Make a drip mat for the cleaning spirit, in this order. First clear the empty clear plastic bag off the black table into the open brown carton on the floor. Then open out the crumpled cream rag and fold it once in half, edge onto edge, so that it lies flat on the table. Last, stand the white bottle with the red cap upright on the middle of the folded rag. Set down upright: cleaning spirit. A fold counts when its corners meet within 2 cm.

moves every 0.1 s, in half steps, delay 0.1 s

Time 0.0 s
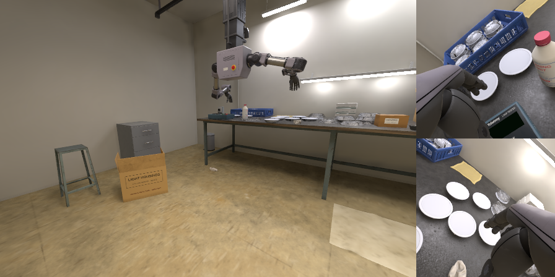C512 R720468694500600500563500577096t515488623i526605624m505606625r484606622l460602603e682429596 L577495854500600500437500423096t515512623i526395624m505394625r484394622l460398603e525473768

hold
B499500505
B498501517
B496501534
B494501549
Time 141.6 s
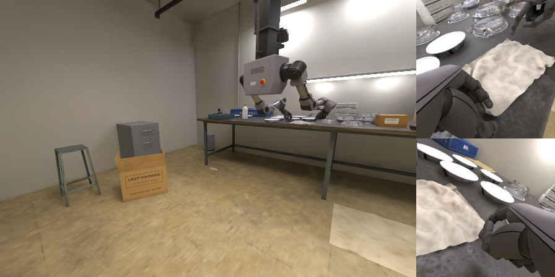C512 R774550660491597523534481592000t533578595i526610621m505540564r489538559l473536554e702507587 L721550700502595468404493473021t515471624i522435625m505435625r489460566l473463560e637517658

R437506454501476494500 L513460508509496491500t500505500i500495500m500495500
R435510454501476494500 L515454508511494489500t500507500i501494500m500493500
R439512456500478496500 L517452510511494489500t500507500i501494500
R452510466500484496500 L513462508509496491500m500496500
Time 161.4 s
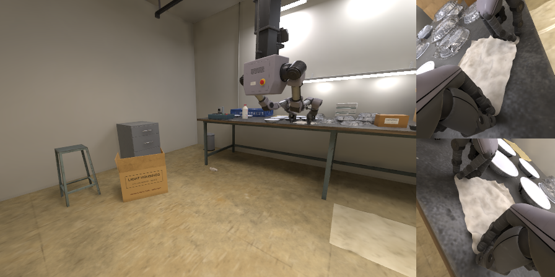C512 R755553662499600493521507598000t515541625i521555625m505553625r489540566l473537559e686509598 L730553702493600502402493519000t515461625i521448626m505448626r489460566l473463560e648508659

Ri500496500m500495500 Lt500492499m500505499
Rt500506499i500495499m500495499 Lt501488496i499506498m500505497
Ri499494499m500498499 Lt503473488i499515494m500513492r500500497l500500498
Rt501517495i499494498m500492496r500500499 Lt506461479i498522490m500519488
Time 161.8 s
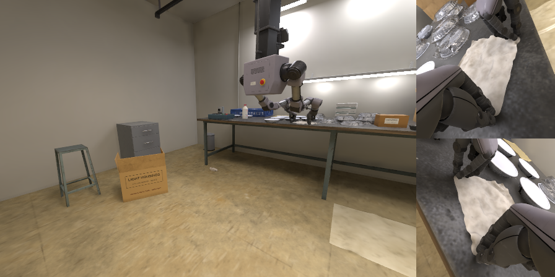C512 R755553662499600493521507598000t515542626i521551626m505550626r489540566l473537559e686509598 L730553702493600502402493519000t514460625i521449626m505450626r489460566l473463560e648508659

R498500498t504531487i499487494m500485492r500500497l500500498 Lt507459476i498524488m500520487r500500497l500500497
Rt506543476i498480489m500479486 L498498500t507460477m500518488r500500497
R500498500t507542476i498478489m500481487r500500497l500500497 Lr500500497l500500498
Rt507540477m500484489r500500497 L500498500r500500497l500500498
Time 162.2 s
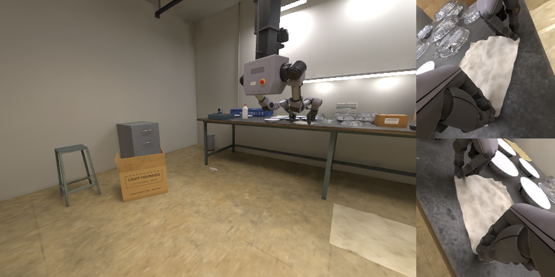C512 R755553662499600493521507598000t514548624i521552626m505546624r489540564l473537557e686509598 L730553702493600502402493520000t514457625i521449626m505454624r489460561l473463556e647508659

R502496502t507538478r500500497l500500498 Lr500499497l500500498
Rr500500497l500500498 L500498500r500499497l500500498
R500498500r500501497l500500498 Ll500499498
Rr500501497l500501498 Lr500499498l500499498
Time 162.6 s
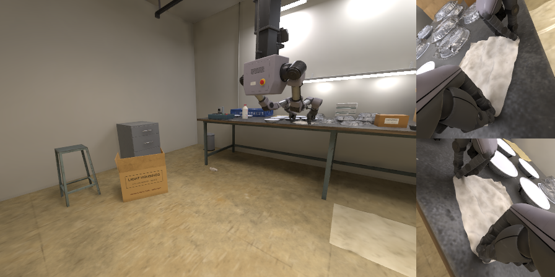C512 R755553662499600493521507598000t514548624i521553626m505546624r489540560l473537555e686509598 L730553702493600502402493520000t514457625i521449626m505454624r488459558l473462554e648508659

Rl500501498 Ll500499498
Rr500501498l500501498 Lr500499499
Lr500499499l500499499
R500498500r500501499l500501499 L500498500l500499499
R500496500r500501499 L500496500l500499499
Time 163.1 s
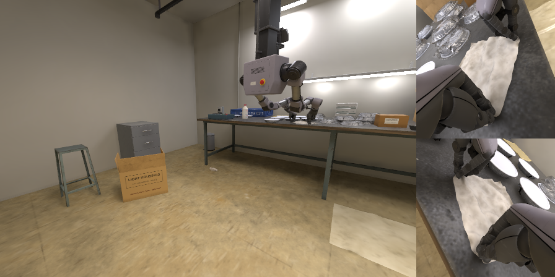C512 R755553662499600493521507598000t514548624i521553626m505546624r488542556l473539552e686509598 L730553702493600502402493520000t514457625i521449626m505454624r488458556l473461551e648508659

R500490500l500501499 L502490500
R500484500 L502482500
R500476500 L500474500
R500470500t507538478 L500470500
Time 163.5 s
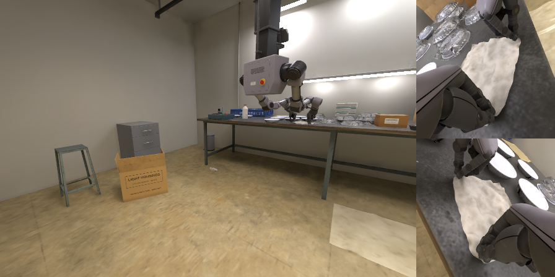C512 R755551662499600493521507598000t514548624i521553626m505546624r488543556l472540551e686509598 L730550702493600502402493520000t514457625i521449626m505454624r488457555l472460551e648508659

R500468500 L500470500
R500470500 L500470500
R500478500t501495500i500498499m500505501r500499503l500500502 L500478500
R500486500r500498506l500499505 L500486500
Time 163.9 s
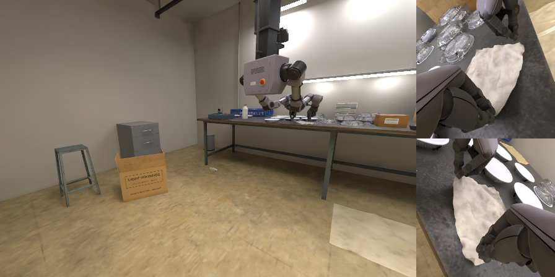C512 R755543662499600493521507598000t514548624i521553626m505546624r488543556l472540551e687508600 L730543702493600502402493519000t514457625i521449626m505454624r488457555l472460550e649507659

Rm500504501r500498507l500498506
Rt501509496i499491497m500498499r500499503l500499503
R500500500t502520491i499486495m500494496r500500497l500501498 L500500500
Rt501512495i499491496m500498498r500500497l500500498
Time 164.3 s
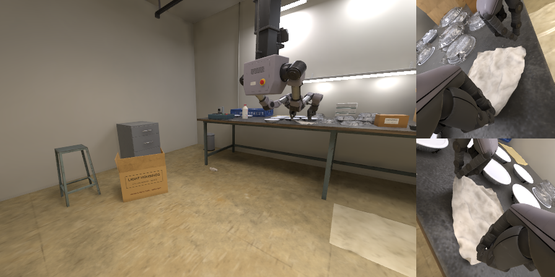C512 R755542662499600493521507598000t515545624i521553626m505546623r489540562l473538556e687508600 L730542702493600502402493519000t514457625i521449626m505454624r488457555l472460550e649507659

Rt500502499i500495498m500503501r500501497l500501498
Rt500499499i500497499m500504502r500501498l500501498
Rt500500499r500501500l500500499
Rm500504502
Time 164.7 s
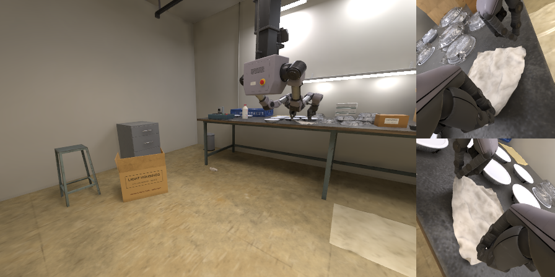C512 R755542662499600493521507598000t516544623i521554626m505547623r488542558l472540553e687507600 L730542702493600502402493520000t514457625i521449626m505454624r488457555l472460550e649507659

R500502500t500497500i500500499m500506502r500499503l500499503
R500504500t499494501i500502500m500509503r500499505l500499505
R500506498502500500500t499489501i501509501m500512502r500499507l500499506
R500506498t500494500i500504500m500505500
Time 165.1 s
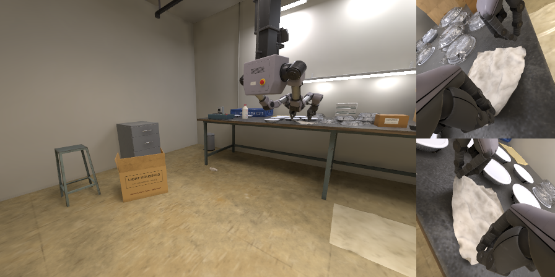C512 R755543662499600493521507598000t515540623i521555626m505554626r489541562l473538557e687508599 L730542702493600502402493519000t514457625i521449626m505454624r488457555l472460550e649507659

R500506498t500494500i500504499m500505500
R500508498502500500500t500498500
R500508498t500495501i500505500m500505500
R500506498i500503500
